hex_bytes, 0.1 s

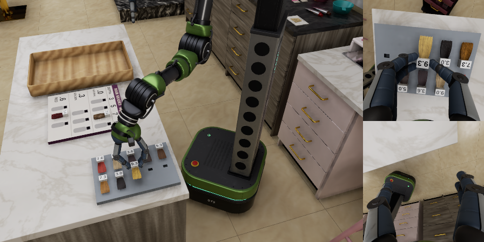R -277 747 1749, -2 100 0, -10 0 99, 126, tips 0 -75 146, 12 74 147, -12 74 147. L -157 782 673, 14 95 -27, -95 5 -30, 21, tips 0 19 145, 12 -19 147, -12 -20 146. Base. Camera 845, 0 67 75, 100 0 0

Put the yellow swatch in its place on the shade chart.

800800800800800800000800800800800800800800800800800800800800800800F35800800800800800800800800800800800800
